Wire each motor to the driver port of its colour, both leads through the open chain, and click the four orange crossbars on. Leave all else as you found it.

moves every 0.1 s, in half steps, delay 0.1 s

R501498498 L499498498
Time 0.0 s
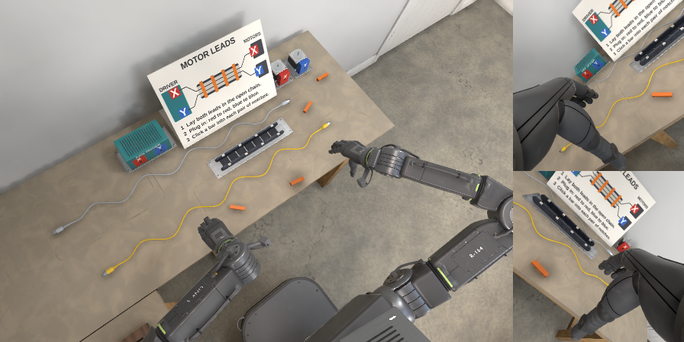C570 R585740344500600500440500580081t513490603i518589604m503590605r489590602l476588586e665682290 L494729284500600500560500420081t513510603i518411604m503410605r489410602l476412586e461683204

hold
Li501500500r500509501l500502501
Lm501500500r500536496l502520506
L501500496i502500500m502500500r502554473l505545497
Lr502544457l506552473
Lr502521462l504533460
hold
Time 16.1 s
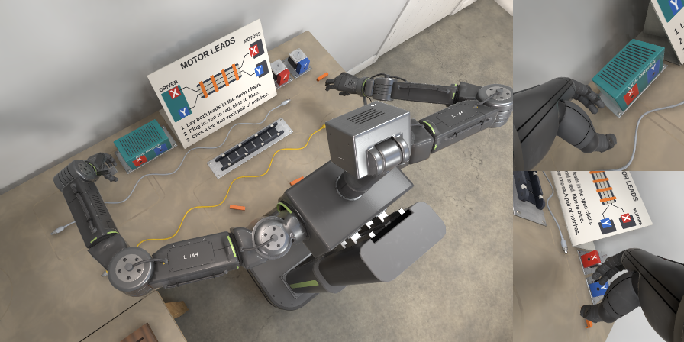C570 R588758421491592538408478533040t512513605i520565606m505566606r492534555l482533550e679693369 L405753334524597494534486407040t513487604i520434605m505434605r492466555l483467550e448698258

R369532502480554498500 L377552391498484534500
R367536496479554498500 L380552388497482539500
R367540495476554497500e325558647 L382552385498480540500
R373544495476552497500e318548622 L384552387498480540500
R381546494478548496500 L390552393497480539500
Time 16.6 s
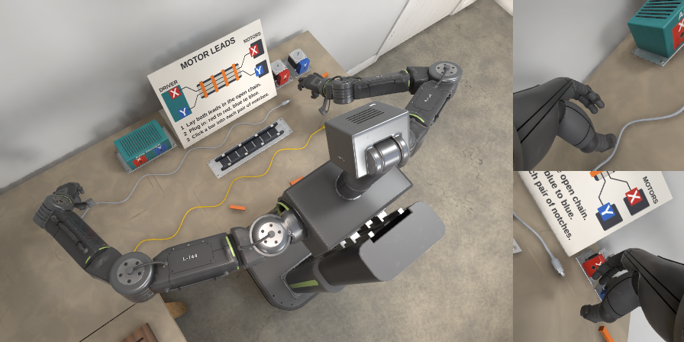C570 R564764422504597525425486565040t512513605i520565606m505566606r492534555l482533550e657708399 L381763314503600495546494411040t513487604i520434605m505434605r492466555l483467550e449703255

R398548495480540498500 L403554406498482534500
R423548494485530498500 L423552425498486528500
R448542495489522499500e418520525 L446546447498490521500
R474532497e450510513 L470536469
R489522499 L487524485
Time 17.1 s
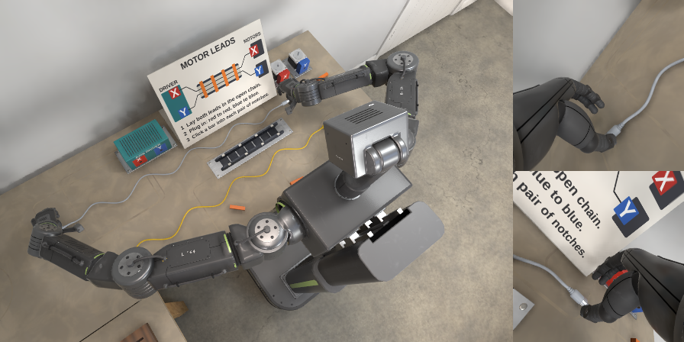C570 R547773422511599512442496581040t512513605i520565606m505566606r492534555l482533550e631715413 L364773298485599494554503416040t513487604i520434605m505434605r492466555l483467550e449708258

L496514495499498504500
hold
hold
hold
hold
hold
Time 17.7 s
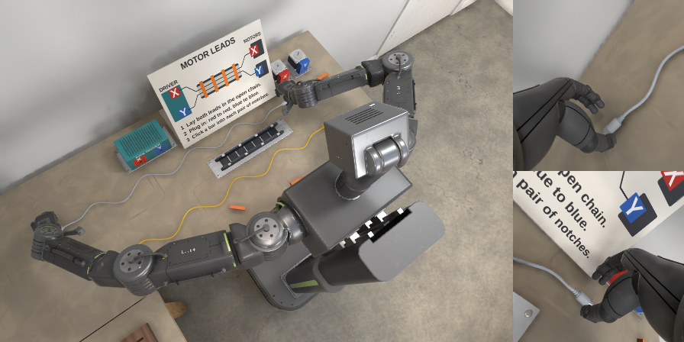C570 R546776422511599512443496582040t512513605i520565606m505566606r492534555l482533550e628716413 L362776297483598493555504417040t513487604i520434605m505434605r492466555l483467550e448710260

hold
L507494502
R504500501
hold
hold
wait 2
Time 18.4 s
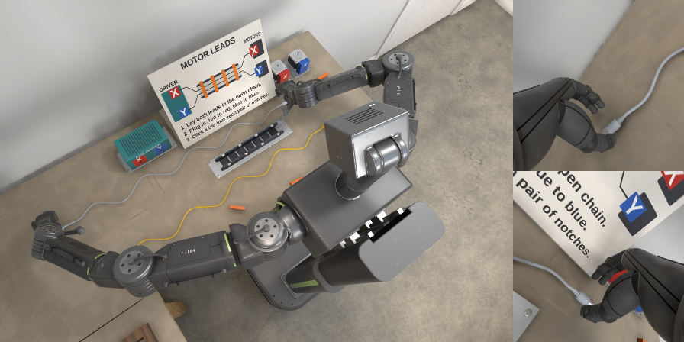C570 R546776422511599512443496582040t512513605i520565606m505566606r492534555l482533550e628716413 L362776297483598493555504417040t513487604i520434605m505434605r492466555l483467550e448710259

R502506499t500506500i500493500m500494500 L502504499t500495500i500505500m500504500
R502512499 L502510499
R502524499i500493500m500494500 L502522499m500504500
R502532499t500505500i500492500m500494500 L502530499t500496500i500504500m500504500
R504534499t500505500i500493500m500494500 L502534499i500504500m500504500
R504532499t500505500i500492500m500494500 L502532499500500500500t500497500i500504500m500504500
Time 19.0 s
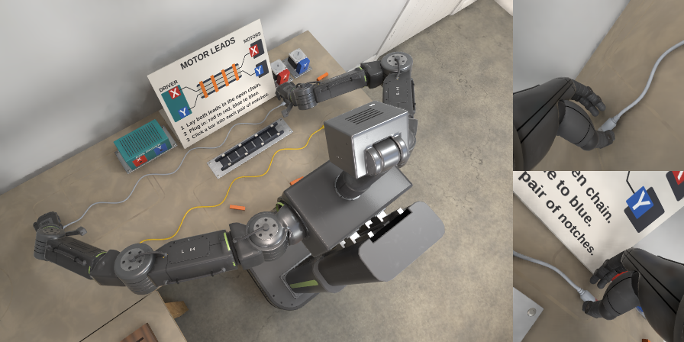C570 R546779422511599512443497582024t512520605i520555606m505557606r492534555l482533550e628717413 L362779297483598493555504417028t513481604i520440605m505440605r492466555l483467550e448712261

R504522499t500505499i500492499m500494499 L502522501t500497500i500504500m500504500
Rt500505499i500492499m500494499 Lt500497500i500504500m500504500
R501506498t500505500i500493499m500495500 Lt500497500i500504500m500504500
Rt500499500i500499499m500496500 Lt500496500i500504500m500504500
Rt500501500i499498499m500500499 Lt500496500i500504500m500504500
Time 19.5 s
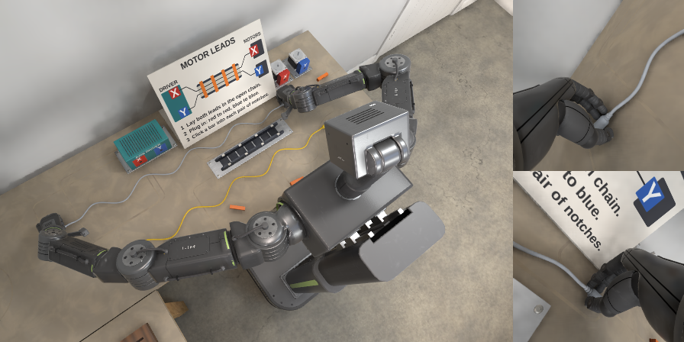C570 R546783422511599512444496582010t512525605i521546606m505549605r492534555l482533550e627719413 L362783297483598493555504417019t513478604i520447605m505446605r492466555l483467550e448714263

R502500499t501506498i499496498m500498498r500500499l500500499 L502498499t500496500i500505500m500504500
R504492501498500501500t502512496i498494498m500497498r500500497l500500498 L502492499498500499500t500495500i500505500m500504500
R508480506498500499500t502512496m500496498l501500498 L502480499t500496500i500505500m500505500
R519462513497500497500t501507498i499496499m500497499l501501498 L506464505492500500500t500501500i500506500m500501500
R533448526498500494500i499495498r500500498l501501498 L514446510489500505500t500496499i500502499m500501499l500500499
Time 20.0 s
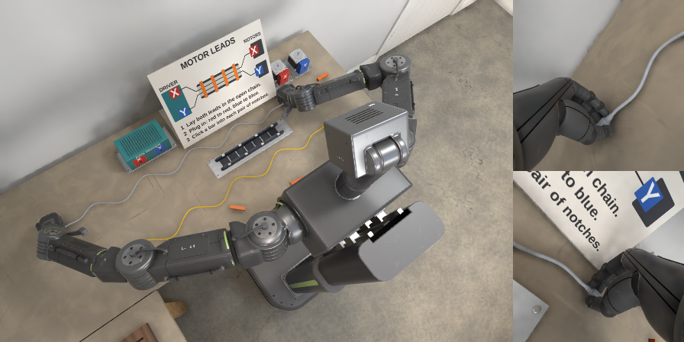C570 R547782422511599511443497582008t513527604i520546605m506549604r492534553l482533548e628719413 L362782297484598492555503417011t513475605i520452606m505451606r492466555l483467550e448714263

R554434540500500492500r500500498 L530434522485500511500t501490497i499503498m500503498r500500498l500500498
R573426555503500489500r500500498l500500498e569448485 L547426532482500518500t502485495i499503497m500505497
R593422564507500488500e582446475 L564424539482500522500t501487496i499504498r500500497l501500498
R604422569509500487500r500500498l500500498 L576424544481500527500i499506499m500506498l501500498
R617428563509500487500 L589428538483500528500t501490497i499506498r500500498
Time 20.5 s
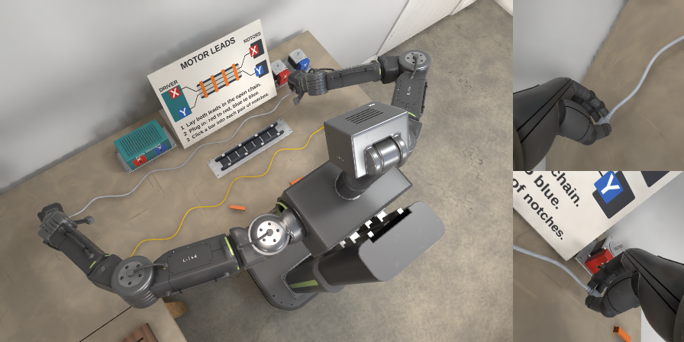C570 R558769431517598512443500582008t513526604i520546605m506549605r492534550l482534545e638711411 L369770302476595482555498417008t513472604i520452605m506451605r492466553l483467548e450705253

R625434554507498488500t501509498r500501498l500501498 L600432528485500526500r500500498l500500498
R636446540505498490500t501510497i499494498m499496498 L617442515488498522500
R643458532504498493500 L630452502493498517500m499506497r500500498l500500498
R650470526t501511497i498493498m499495498r500501499 L643466503495496510500e550518430
R652480527i498493498 L650476507495496506500r500500498l500499498e541518444
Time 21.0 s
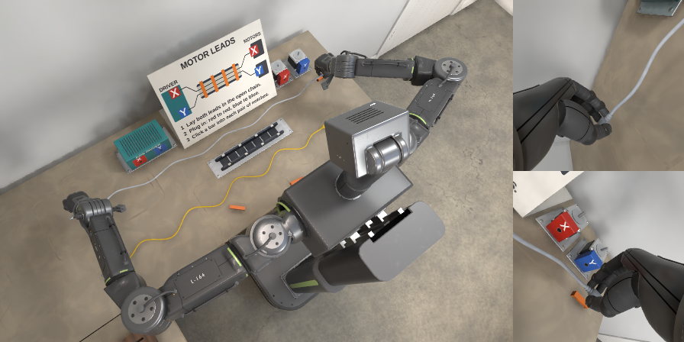C570 R583758440523596516442500582008t513527604i521546605m505549604r492535548l482535543e658705399 L389759306462589474556500417008t513472604i521453605m506451605r492467550l482467545e457704238

R653488535 L653488521e530516462
R649496543502500499500 L651496529
R634508543 L637508531501498498500r500499499l500499499
R616522538500500500500e540496438 L618522529502498493500
R588542528499500502500e524500461 L587544519505500488500
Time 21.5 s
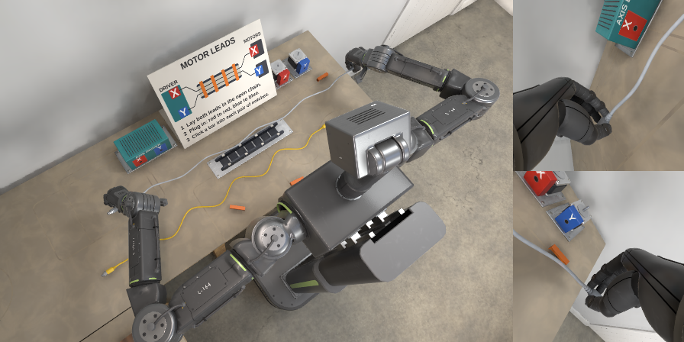C570 R610757447524596516442500581008t513526604i520545606m505549605r492535547l482535543e674702380 L416757310460588473557501418008t513472604i521453605m505451605r492466548l482466543e463707230

R560558517497500505500e513502479 L558562512508500485500
R534570508495500506500e503502497 L531574505509500483500r499499499
R518576503496500507500e497504509 L515578500511500482500
R503568497495496506500e494504514 L506568500510504484500
R491554492497490505500t500510498i499494498m500496499r499501499e494504514 L504552501509510487500
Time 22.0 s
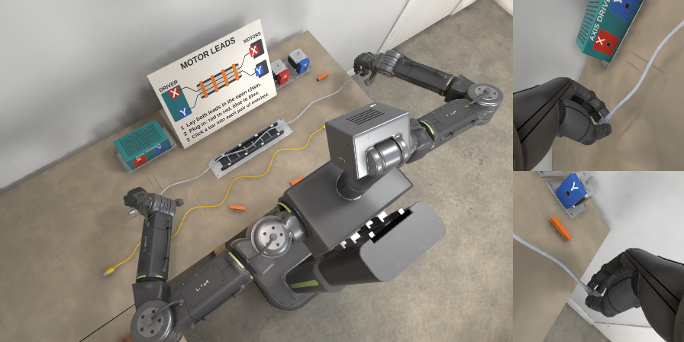C570 R620769450520597514442500581008t512526604i520545606m505549605r492535547l482535543e676702376 L426769313468592478557500418008t513472604i521453605m505451605r491465547l482465543e463707231

R476532484497480503500t500508498m500497499e495502512 L507532504506520492500
R462516478499472502500t500507498i499495498e494502508 L509516510505528494500
R449504470499462502500 L512506513503538495500t500491498i498504499r500499500
R439498464499454502500 L516500518501546496500t500493498i499503499m500505498
R433496460498448501500t501508498 L517496520501552498500
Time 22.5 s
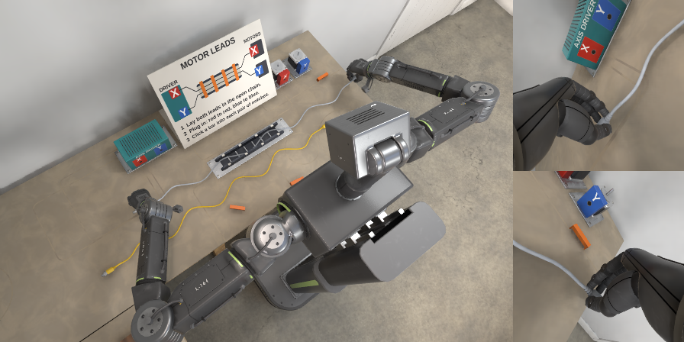C570 R614774447516597515430501571008t512526604i520545606m505549605r491536547l482535543e675703378 L428774315471594485544499410008t513473604i520452605m505451605r491465547l482465543e463707230

R429496459498446501500 L517494522501554498500t500491498i499504499
R427494459499446502500 L517494522502554499500t500490497
R429496459499446502500t501510497m500496498 L515494523501554498500t500488496i499505498m499506497
R428494461499446502500t501508498i499496499m500497499 L515494523501554498500
R428496461498446501500 L514494525503554497500t500489497
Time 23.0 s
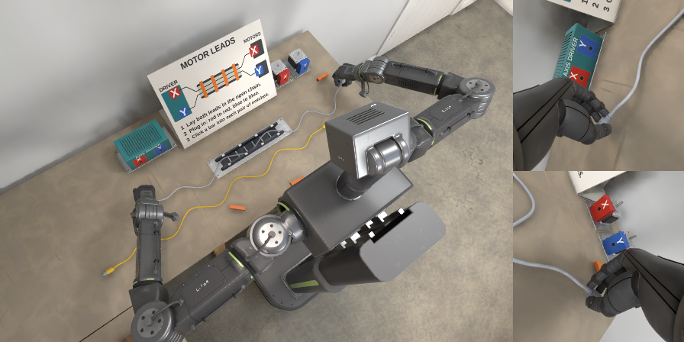C570 R600774440510598519409501542008t512526604i520545605m505549605r491536547l482535543e673703381 L431774319469595496510499400008t513472604i520452605m505451605r491464547l482465543e463706230

R427496466498446501500 L510496526503554497500
R426498470498446501500 L507498529501554496500
R426502477496446501500 L504500534498554494500
R426504483496446501500 L499502538498554492500
R426504489496446501500t502509497i498495498m500496498 L496504541498554492500
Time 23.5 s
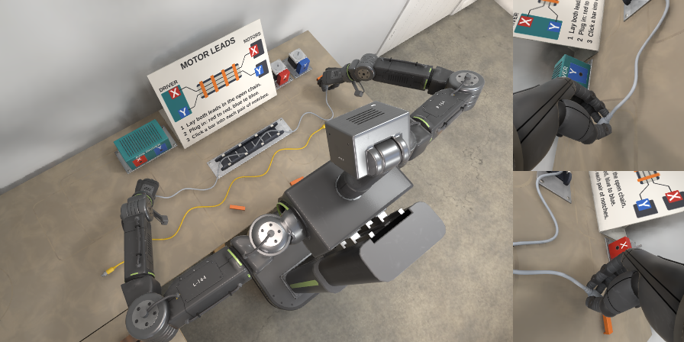C570 R586774434503598520400501508008t511526604i520545606m505549605r491536547l482535543e668704388 L432773325472596506475499403008t513472604i520453605m505451605r491464547l482465543e460705234

R424504492496446501500t502510497m500495498 L492504544498554492500
R423506494496446501500t503512496i498494497m500495497e435514560 L492504544498554492500
R423506494495446504500e428510559 L493504546498554492500
R424506496497446503500t503511497e423512557 L493504546498554492500e459494586
R424506496496446501500i499494498 L493504546498554492500e465498592
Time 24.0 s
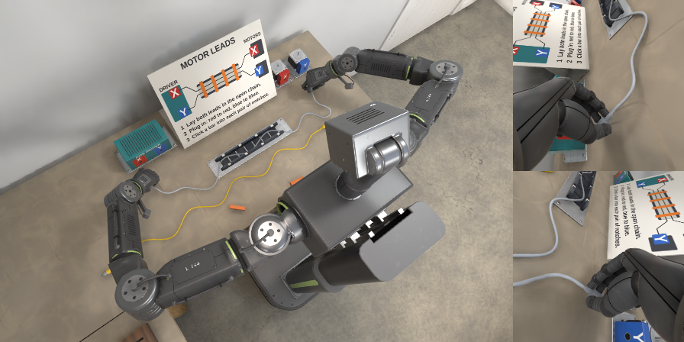C570 R571775433496599516404500473008t512526604i520545605m505549605r491536547l482535543e657708399 L431775334481597512443499418008t513472604i520453605m505451605r491464547l482465543e453705246

R430504496496450501500 L492504542498550492500e469500591
R436504494496456501500 L493504538498544492500e476504585
R451502496498466501500 L494502529498534494500e482502566
R465502496498476501500 L498500520499524496500
R480500496500486500500 L499500511t500491497i499504499
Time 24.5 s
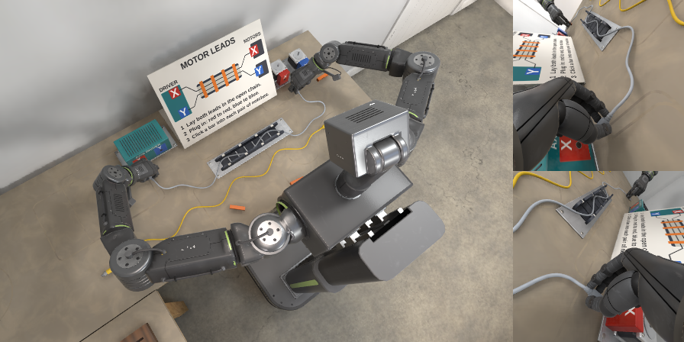C570 R558776433491599512416499446008t512526604i520545606m505549605r491536547l482535543e643710408 L430776341490598515421501439008t513472604i520453605m505451605r491464547l482465543e447705262

L502498506500508500500t500493498i499503500m500505498
Rt502508498i499496498m500497499 Li499503499
Lm500504498
hold
Ri499496499
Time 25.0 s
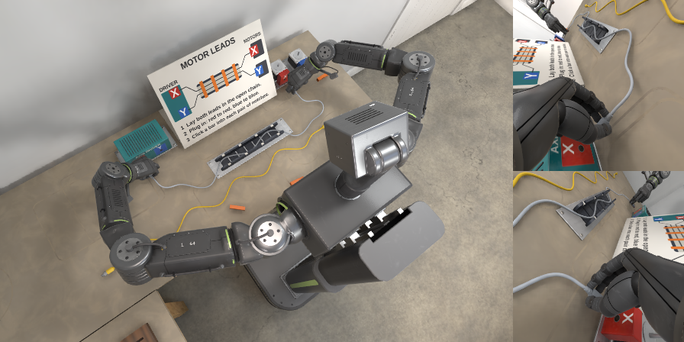C570 R556776432491599511419499442008t512526604i520545605m505549605r491536547l482535543e640711410 L430776343491598515418501443008t513473604i520452605m505451605r491464547l482465543e447705266

hold
L501498498
L501500496
L498500494
hold
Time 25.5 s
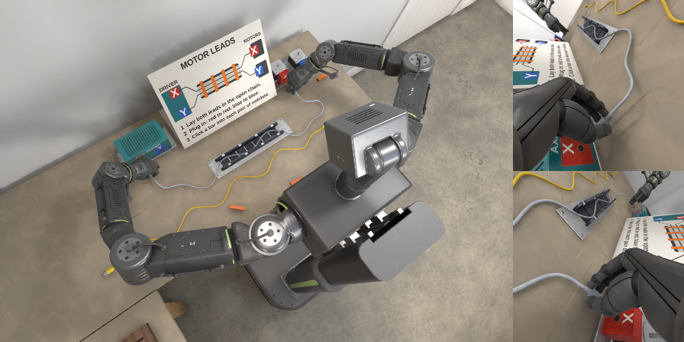C570 R556776432491599511419499442008t512526604i520545606m505549605r491536547l482535543e640711410 L430776342491598515418501443008t513473604i520452605m505451605r491464547l482465543e447705265

hold
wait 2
R499498504 L499498502501504502500
R495500510498502499500 L494500508503508503500
R489500518496504495500 L488502516504516505500
R484500524494506494500 L484502522504520507500
